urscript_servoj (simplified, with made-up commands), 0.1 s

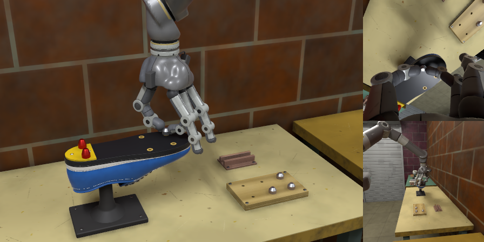R joints -47 51 -44 92 24 64 132, 636 172 178, 0 0 -100, -95 -32 0, 10, tips 0 -18 158, 30 95 176, 0 15 161, -30 95 176. Torso joints 827. Base. Camera -113 767 626, 70 -59 -41, -65 -76 -1
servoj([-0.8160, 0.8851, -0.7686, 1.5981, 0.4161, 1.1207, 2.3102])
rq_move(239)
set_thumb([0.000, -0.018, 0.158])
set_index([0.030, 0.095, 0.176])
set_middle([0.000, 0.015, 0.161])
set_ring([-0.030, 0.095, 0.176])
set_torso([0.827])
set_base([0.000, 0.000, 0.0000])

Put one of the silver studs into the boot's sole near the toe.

servoj([-0.8114, 0.8847, -0.7619, 1.5949, 0.4105, 1.1191, 2.2938])
rq_move(255)
set_thumb([0.000, -0.013, 0.155])
set_index([0.030, 0.095, 0.177])
set_middle([0.000, 0.005, 0.156])
set_ring([-0.030, 0.094, 0.176])
set_base([0.000, 0.000, 0.0001])
